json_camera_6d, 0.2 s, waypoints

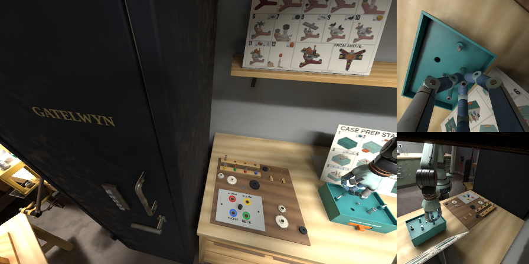R 649 248 633, 4 74 67, 24 -66 71, 6, tips 0 -9 146, 10 6 146, -10 6 147. Base. Camera 1567, 0 -76 -65
{"arm": {"position": [0.649, 0.248, 0.633], "rotation": [-0.969, -0.138, 0.203, 0.243, -0.658, 0.713], "gripper": 0.006, "thumb": [0.000, -0.009, 0.146], "index": [0.010, 0.006, 0.146], "middle": [-0.010, 0.006, 0.147]}, "base": [0.000, 0.000, 0.000]}

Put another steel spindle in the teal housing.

{"arm": {"position": [0.649, 0.252, 0.637], "rotation": [-0.969, -0.138, 0.203, 0.243, -0.658, 0.712], "gripper": 0.000, "thumb": [0.000, 0.002, 0.140], "index": [-0.006, -0.001, 0.137], "middle": [0.008, -0.003, 0.136]}, "base": [0.000, 0.000, 0.000]}
